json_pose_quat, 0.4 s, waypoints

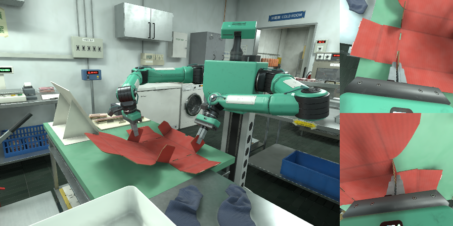R 653 -210 59, -23 4 -97, -18 -98 0, 2. L 512 68 62, 54 -9 -84, -17 -99 0, 2. Base. Camera 1260 537 427, -73 -63 -26, -66 75 4
{"right": {"position": [0.653, -0.210, 0.059], "rotation": [0.009, -0.989, 0.091, 0.116], "gripper": 0.002}, "left": {"position": [0.512, 0.068, 0.062], "rotation": [0.024, 0.955, -0.083, 0.283], "gripper": 0.002}, "base": [0.000, 0.000, 0.000]}

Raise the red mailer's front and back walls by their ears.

{"right": {"position": [0.627, -0.206, 0.062], "rotation": [-0.008, -0.991, 0.087, -0.099], "gripper": 0.000}, "left": {"position": [0.542, 0.062, 0.058], "rotation": [0.002, 0.996, -0.082, 0.039], "gripper": 0.000}}
